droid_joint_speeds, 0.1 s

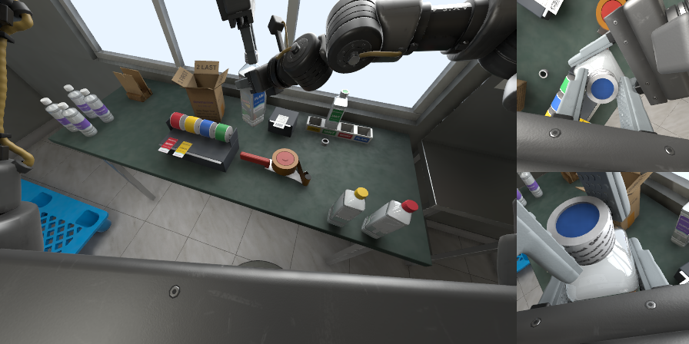R joints 110 18 -102 107 -34 -25 -51, 608 64 1159, 60 63 -49, 72 -69 0, 53. L joints 132 0 -122 62 -68 56 -112, 596 49 1231, 1 -21 -98, -100 -4 0, 33. Torso joints 742. Base. Camera 121 4 1426, 56 4 -83, 6 -100 0

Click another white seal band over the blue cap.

[0.00, 0.01, 0.00, 0.01, 0.00, 0.00, 0.00, 0.60, 0.05, -0.06, -0.09, -0.10, 0.00, 0.13, -0.05, 0.79, 0.000, 0.000, 0.000, 0.00]
